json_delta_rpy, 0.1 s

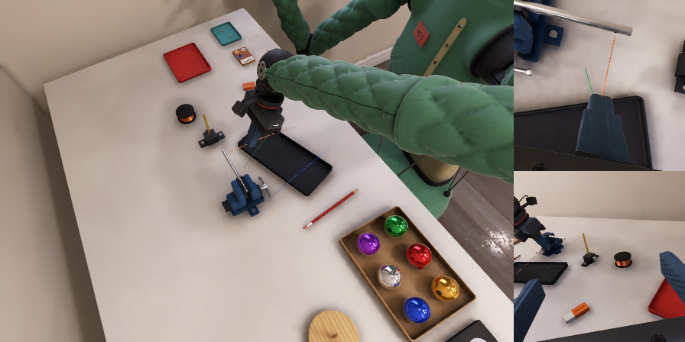R 594 -342 213, 64 76 -13, 77 -64 3, 110. L 706 107 81, 39 7 -92, 19 -98 0, 0. Camera 788 588 742, -9 -51 -86, -95 29 -7

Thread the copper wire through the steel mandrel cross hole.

{"left": {"position": {"x": 1.2, "y": 0.4, "z": 0.3}}}
